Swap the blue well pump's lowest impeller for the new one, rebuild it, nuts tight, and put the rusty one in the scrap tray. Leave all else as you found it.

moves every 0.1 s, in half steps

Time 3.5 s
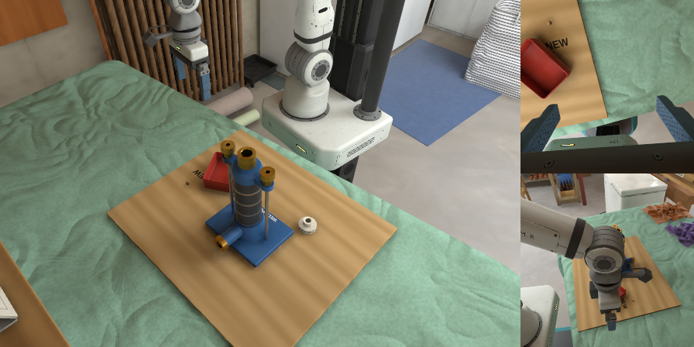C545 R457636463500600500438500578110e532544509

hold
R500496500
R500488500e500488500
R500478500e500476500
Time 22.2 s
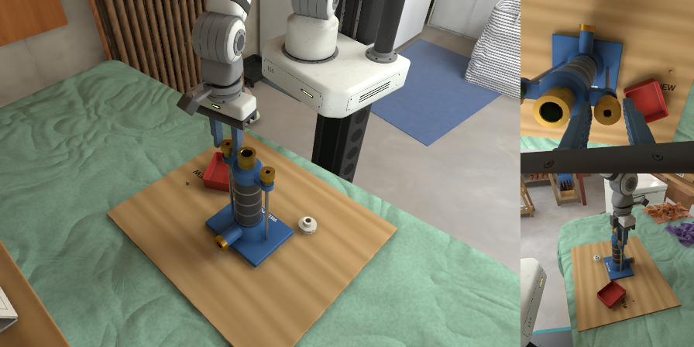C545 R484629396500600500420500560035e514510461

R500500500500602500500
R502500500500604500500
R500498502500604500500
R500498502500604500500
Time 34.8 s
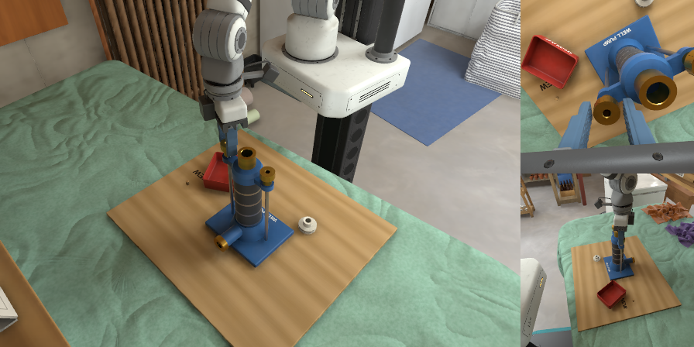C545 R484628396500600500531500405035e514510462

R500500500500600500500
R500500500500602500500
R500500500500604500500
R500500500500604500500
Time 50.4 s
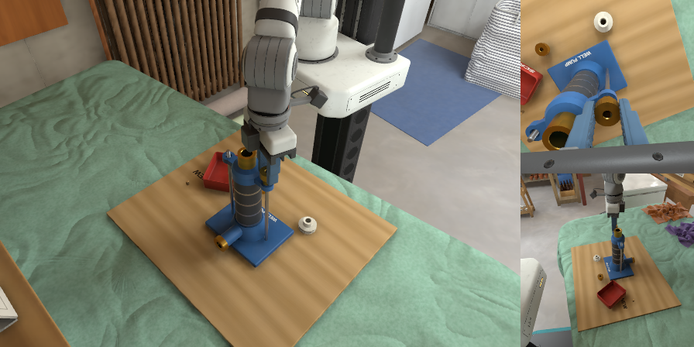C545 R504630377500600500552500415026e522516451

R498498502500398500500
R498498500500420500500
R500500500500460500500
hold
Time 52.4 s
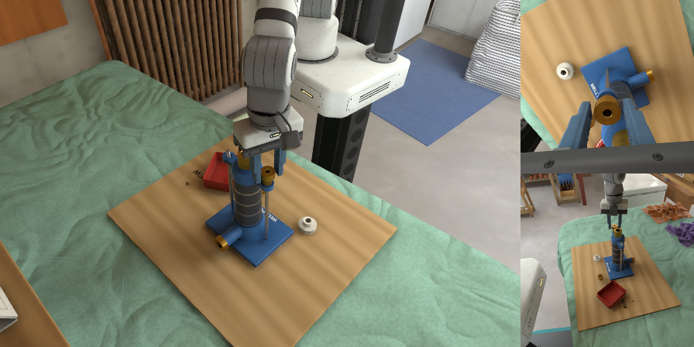C545 R504629377500600500407500464035e522516451

R500500500500604500500
R500498500500604500500
R500498500502604500500
R500500500502602500500
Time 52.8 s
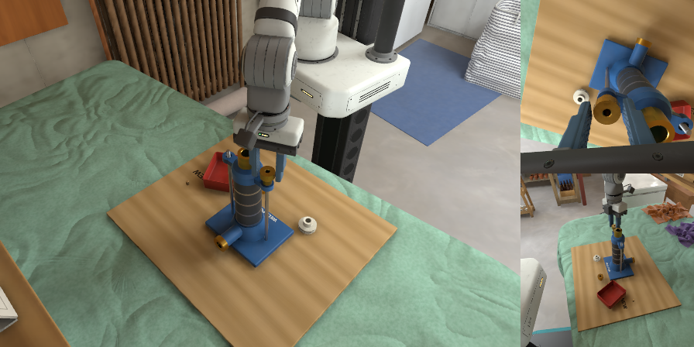C545 R504629377500600500408500540035e522516451

R500500500500602500500
R500500500500604500500
R500500500500604500500
R500500500500602500500
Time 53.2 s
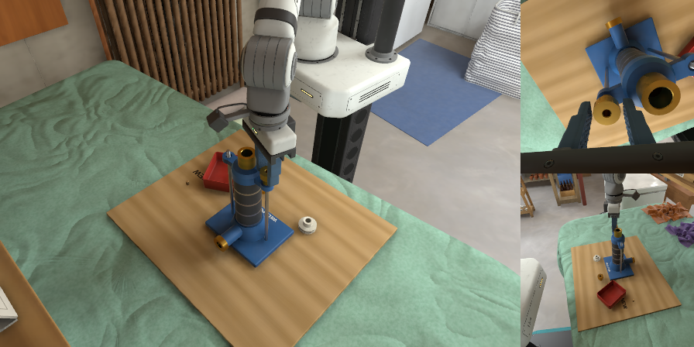C545 R504629377500600500463500593035e522516450

R500500500500602500500
R500498500500604500500
R500498500500604500500
R500500500500604500500
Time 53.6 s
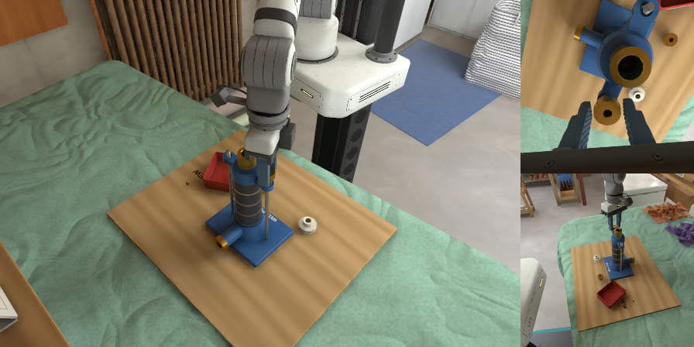C545 R504629377500600500539500592035e522516451

R500500500500602500500
R500500500500602500500
R500500500500596500500
R500500500500560500500
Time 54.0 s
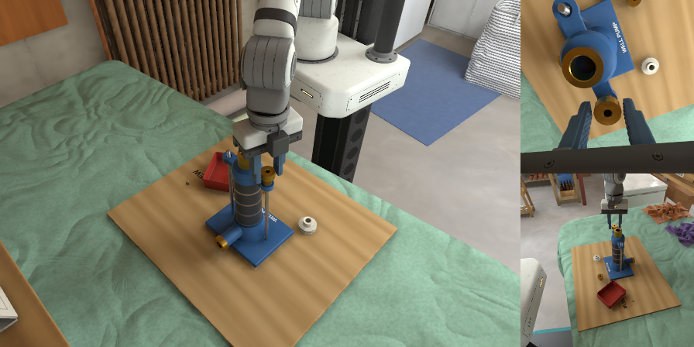C545 R504629377500600500591500541035e522516451

R500500500500522500500
hold
hold
R500498502500494500465
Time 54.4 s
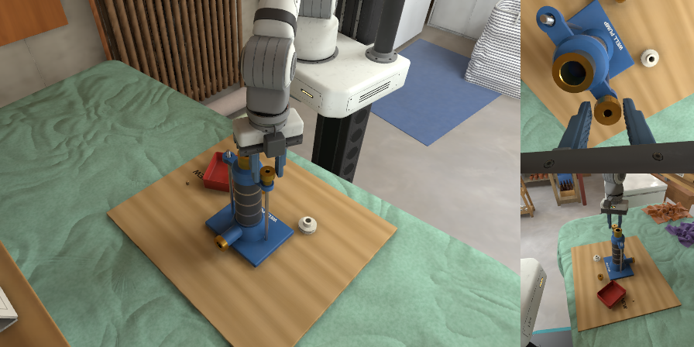C545 R504630377500600500595500531035e522516451

R500498502500482500500
R500500500500448500500
R500500500500414500500
R500500500500400500500
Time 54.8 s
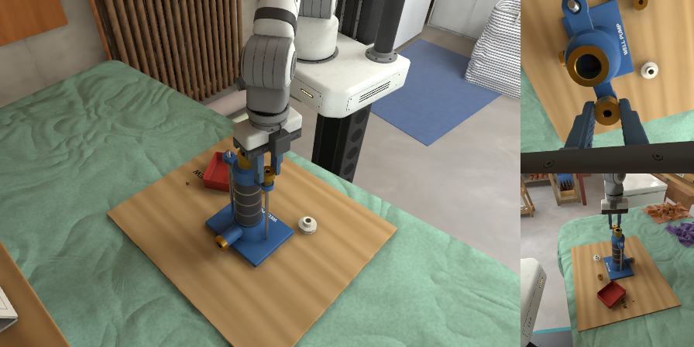C545 R504629377500600500583500556027e522516451

R500500500500398500500
R500500500500396500500
R500500500500396500500
R502500500500396500500
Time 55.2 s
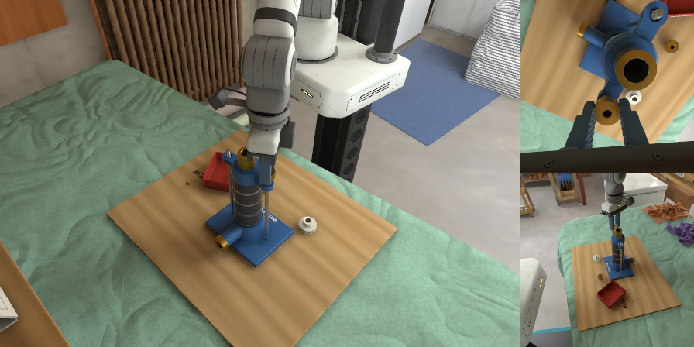C545 R504629377500600500510500599026e522516451

R502500500500396500500
R502500500500398500500
R500500500498398500500
R500500500498396500500
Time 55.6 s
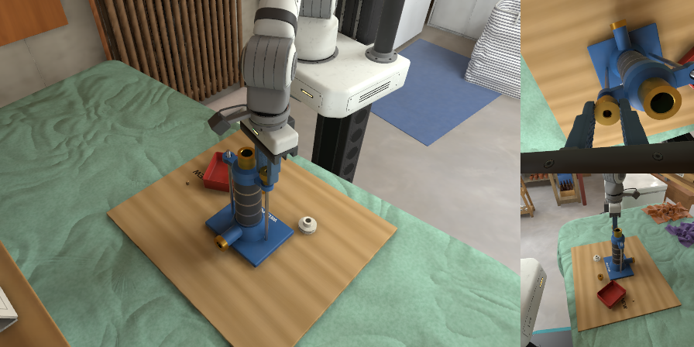C545 R504629377500600500438500578026e522516451

R500500500500396500500
R500500500500396500500
R500500502500398498500
R500500502500398498500
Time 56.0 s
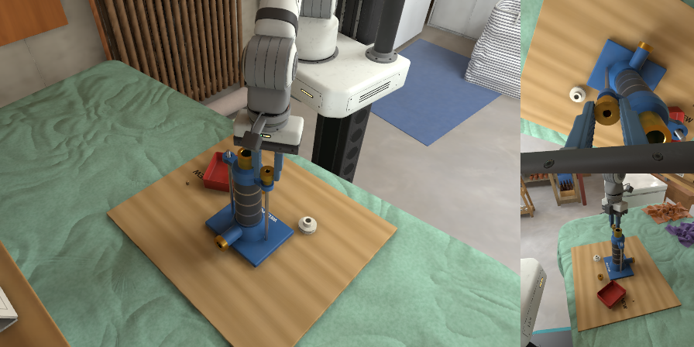C545 R504629377500600500401500512026e522516451

R500500502500396498500
R500500502500396498500
R500500502500396498500
R500500502500396498500
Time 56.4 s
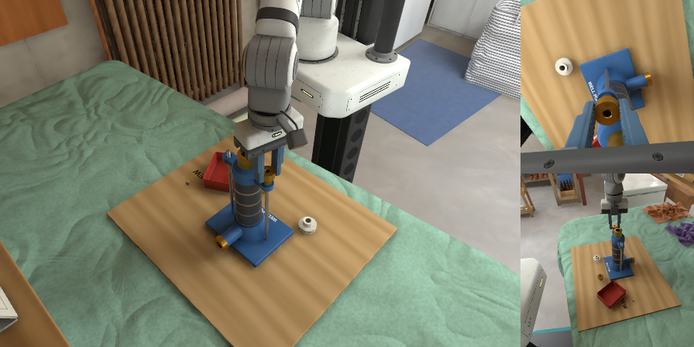C545 R504629377499600500421499438026e522515451

R500500500500398498500
R500500500500398498500
R500500500500396498500
R500500500500396498500
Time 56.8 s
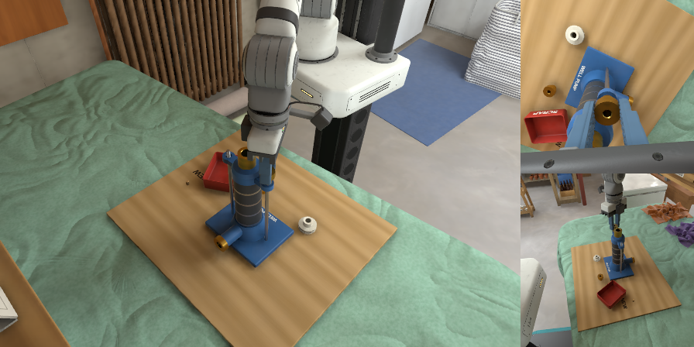C545 R504629377500600500477500403026e522515451

R500500500500398500500
R500500500502398500500
R500500500502396500500
R500500500500396500500
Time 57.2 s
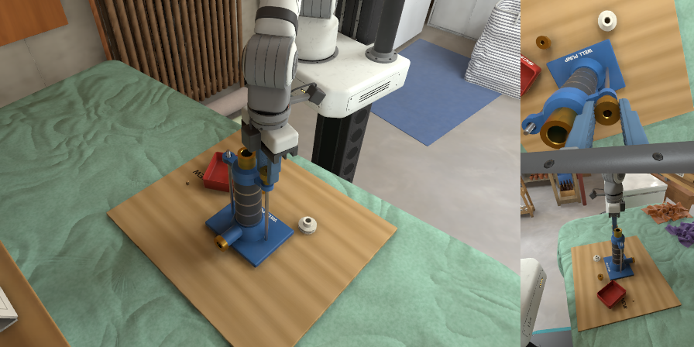C545 R504629377500600500560500420026e522515451

R500500500500404500500
R500500500502440500500
R500500500502478500500
hold
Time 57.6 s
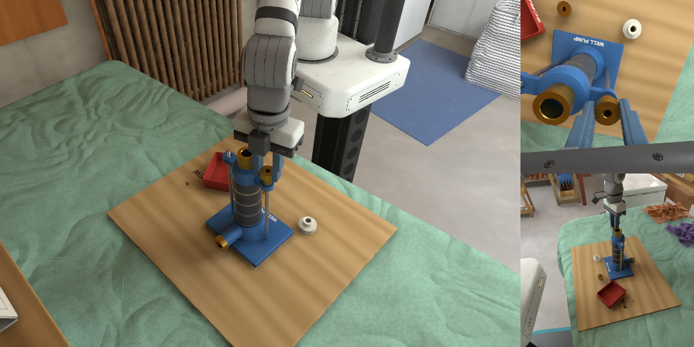C545 R504629377500600500589500455026e522515451

hold
R500500500500506500510
R500500500500518500509
R500500500502552500500
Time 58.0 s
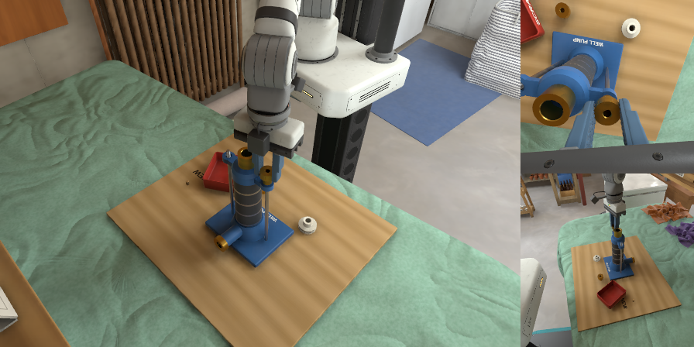C545 R504629377500600500587500450027e522515451

R500500500500584500500
R500500500500600500500
R500498500500604500500
R500498500500604500500
